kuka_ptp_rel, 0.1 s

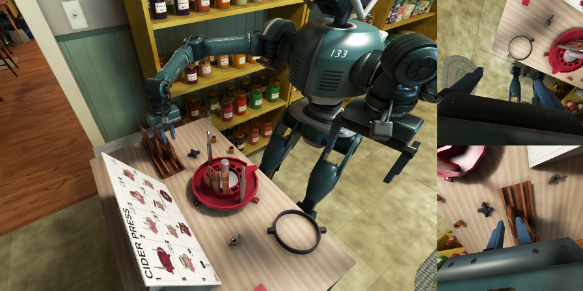R joints 87 49 -93 80 -91 85 132, 532 -312 894, -1 0 -100, 98 -19 -1, 25. L joints 113 59 -89 109 -71 106 -127, 400 269 1096, 0 0 -100, 0 -100 0, 110. Torso joints 370. Base. Camera 828 327 1438, -49 -57 -66, -74 67 -4

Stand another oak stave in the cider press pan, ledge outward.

R: PTP_REL {A1 -0.81, A2 -0.13, A3 -0.19, A4 -0.12, A5 -0.57, A6 -1.09, A7 -0.17}
